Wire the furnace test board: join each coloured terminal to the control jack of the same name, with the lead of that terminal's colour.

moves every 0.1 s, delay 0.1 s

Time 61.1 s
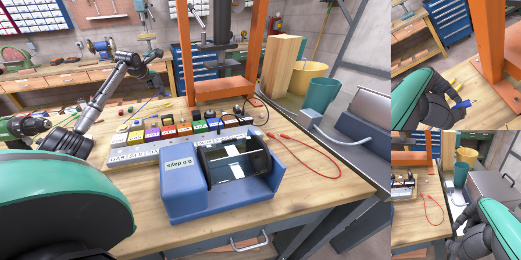C537 R609529277455588517535500594010t515529624i515565625m506544574r490540566l479539560e611520168 L460567416525597506504506400002t517466624i516444626m507455564r490457557l478458551e417558318 E538531

L520488474501515512500i502511496r500500499
L521490472502515512500
L521492471502515512500t499493498i501507497
L521493471502515512500t499494498
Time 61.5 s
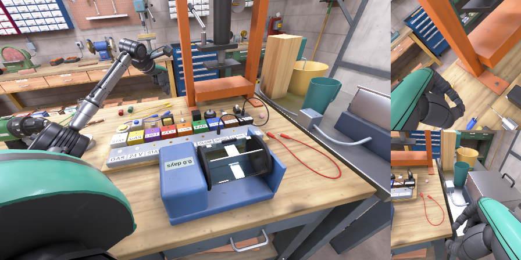C537 R609529277455588517535500594010t515529624i515565625m506544574r490540566l479539560e611520168 L468562405508600505480507402000t517461623i517450624m507455563r490457556l478458551e415555317 E538531

L521493470503515511500t498501502i500500502m499501512r500503510l501503509
L520492470504515511500t499500502
L520493471505515511500t499498501
L521493472506515510500t499495500i500501500m500500502
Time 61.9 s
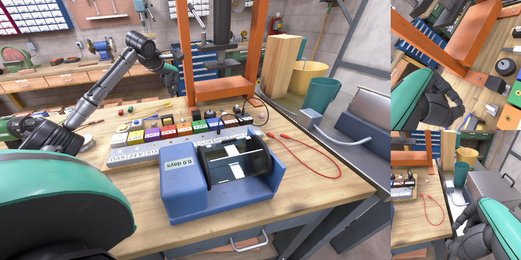C537 R609529277455588517535500594010t515529624i515565625m506544574r490540566l479539560e611520168 L477559392492599511458507410000t516462625i517448625m506457574r490460565l479461559e413553317 E538531

L520494475506514509500t500495498i501505498
L512496486503509505500t500491497i501510497m500500497r500499498l500500498
L504498496t500495498i501506498r500500497l501500497
Lm500500497r500500497
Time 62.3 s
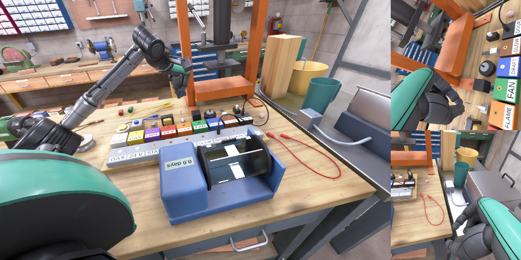C537 R609529277455588517535500594010t515529624i515565625m506544574r490540566l479539560e611520168 L483556385484597520443507418000t515460624i517449626m506456573r490460565l479461559e413552317 E538531

L500500501500500500500i501504499m501500497r500500497l501500498
Lt500496499i500499500m500500499r500499499l500499499
Lm500500501r500499501l500499501
Lt500495499i500501500r500500502
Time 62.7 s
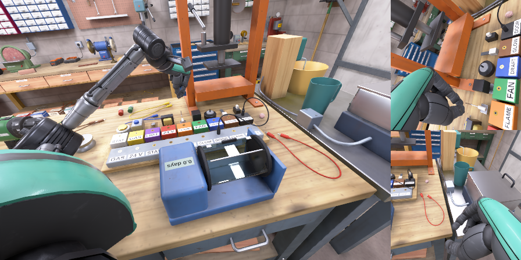C537 R609529277455588517535500594010t515529624i515565625m506544574r490540566l479539560e611520168 L483556385484597520443507418000t515461625i517450625m506456570r490459562l479460557e414552317 E538531

Lt500496499i500499500m500500502
Lt500495499i500501500r500500501l500500501
Lt500494498i501505498m500500499r500500499l500500499
L497499501498499498500t500497499i500503499m500500499r500500499l500501500
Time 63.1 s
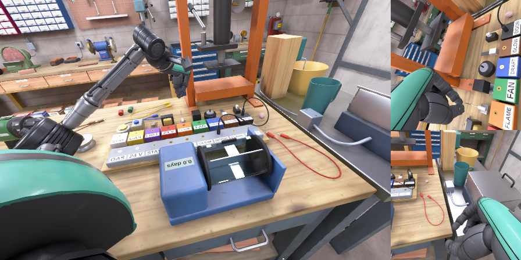C537 R609529277455588517535500594010t515529624i515565625m506544574r490540566l479539560e611520168 L483556385484597519443507418000t515459625i517448626m506456572r490459564l479460558e414552317 E538531

L493499504496498495500t500505499i499495500m500500501r500500501l500501501
L488499508493496492500t500511500i498488500m500500503r500500502l500500502
L484499511491495490500t500512500i498485501r500500502
L482499512489494489500t500508500i499491500r500500502
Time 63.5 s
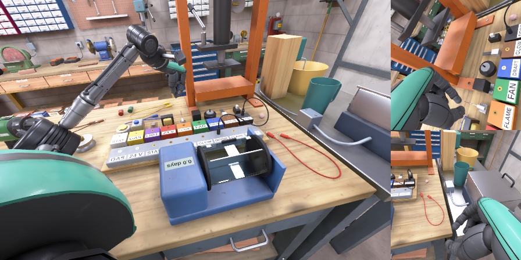C537 R609529277455588517535500594010t515529624i515565625m506544574r490540566l479539560e611520168 L479556388494599509448505415007t515469624i515438626m506456574r490460565l478461559e413553316 E538531

L481498512488494488500
L480498513488493487500
L480499514489493488500i500499500
L479499514489493489500
